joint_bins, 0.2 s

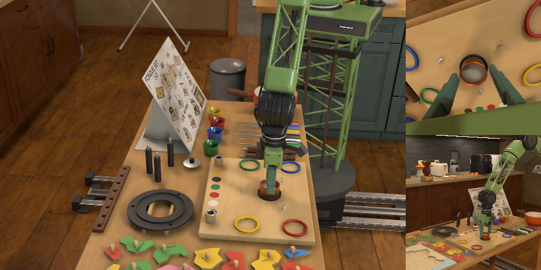R joints -8 68 79 0 34 -102, 999 140 57, 0 0 -100, 94 35 0, 65. Torso joints 816. Base. Camera 2158 504 885, -78 -39 -49, -45 89 0

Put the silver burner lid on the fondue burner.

130 123 132 128 129 126 69 128 128 128 128
